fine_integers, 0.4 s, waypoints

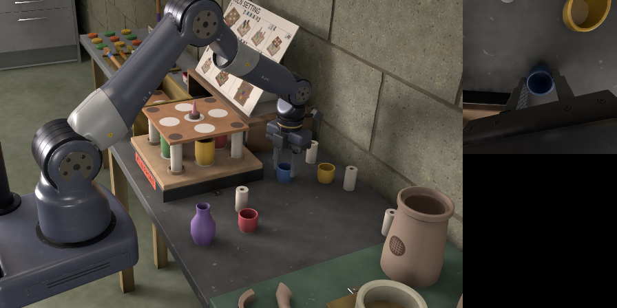R 612 -10 34, 0 0 -100, 25 -97 0, 43. Base. Camera -187 -949 760, 48 72 -49, 84 -54 3
61163,-964,3366,-31148,-3933,-24,4260,0,0,0

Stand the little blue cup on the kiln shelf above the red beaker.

61022,-898,5585,-31142,-3932,-34,3690,-2,8,2
